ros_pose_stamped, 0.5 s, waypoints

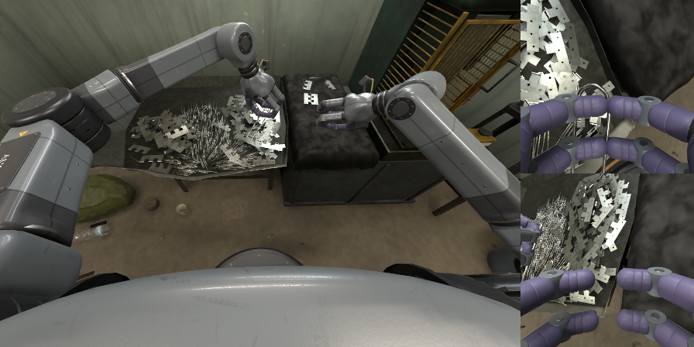R 624 -244 227, 52 50 -69, 22 -86 -46, 19, tips 22 -20 156, 22 18 156, -22 18 156, -22 -18 156. L 697 -57 205, 10 -38 -92, -54 -80 27, 0, tips 22 8 155, 22 -9 155, -22 -9 155, -22 8 155. Camera 122 -2 637, 56 -2 -83, -3 -100 0
right_pose: {position: {x: 0.6241, y: -0.2436, z: 0.2265}, orientation: {x: -0.918, y: -0.036, z: -0.295, w: 0.261}}
right_gripper: {position: 0.0187}
right_thumb: {thumb_x: 0.0221, thumb_y: -0.0196, thumb_z: 0.1560}
right_index: {index_x: 0.0221, index_y: 0.0183, index_z: 0.1559}
right_middle: {middle_x: -0.0221, middle_y: 0.0183, middle_z: 0.1559}
right_ring: {ring_x: -0.0221, ring_y: -0.0183, ring_z: 0.1559}
left_pose: {position: {x: 0.6972, y: -0.0565, z: 0.2050}, orientation: {x: 0.942, y: -0.268, z: 0.104, w: 0.174}}
left_gripper: {position: 0.0000}
left_thumb: {thumb_x: 0.0221, thumb_y: 0.0083, thumb_z: 0.1549}
left_index: {index_x: 0.0221, index_y: -0.0086, index_z: 0.1554}
left_middle: {middle_x: -0.0221, middle_y: -0.0087, middle_z: 0.1552}
left_ring: {ring_x: -0.0221, ring_y: 0.0081, ring_z: 0.1551}

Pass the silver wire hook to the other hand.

right_pose: {position: {x: 0.6209, y: -0.2196, z: 0.2174}, orientation: {x: -0.935, y: 0.045, z: -0.266, w: 0.232}}
right_gripper: {position: 0.0176}
right_thumb: {thumb_x: 0.0221, thumb_y: -0.0185, thumb_z: 0.1562}
right_index: {index_x: 0.0221, index_y: 0.0183, index_z: 0.1556}
right_middle: {middle_x: -0.0221, middle_y: 0.0183, middle_z: 0.1556}
right_ring: {ring_x: -0.0221, ring_y: -0.0182, ring_z: 0.1556}
left_pose: {position: {x: 0.7110, y: -0.1398, z: 0.2026}, orientation: {x: 0.943, y: -0.215, z: 0.125, w: 0.223}}
left_thumb: {thumb_x: 0.0221, thumb_y: 0.0093, thumb_z: 0.1549}
left_index: {index_x: 0.0221, index_y: -0.0054, index_z: 0.1527}
left_middle: {middle_x: -0.0221, middle_y: -0.0058, middle_z: 0.1536}
left_ring: {ring_x: -0.0221, ring_y: 0.0048, ring_z: 0.1532}
